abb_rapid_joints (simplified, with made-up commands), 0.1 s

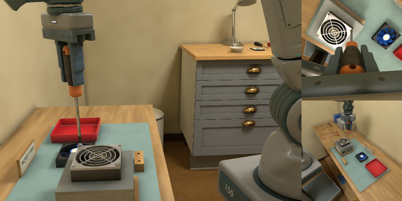R joints 23 12 5 96 -2 72 135, 494 -145 276, -2 -1 -100, 48 -88 0, 32. Torso joints 462. Camera 504 438 408, -27 -91 -30, -96 28 0
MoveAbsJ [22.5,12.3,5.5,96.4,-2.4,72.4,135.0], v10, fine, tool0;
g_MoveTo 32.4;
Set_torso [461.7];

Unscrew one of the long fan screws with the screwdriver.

MoveAbsJ [22.1,12.4,5.2,97.3,-2.8,71.4,137.9], v60, fine, tool0;
g_MoveTo 22.5;
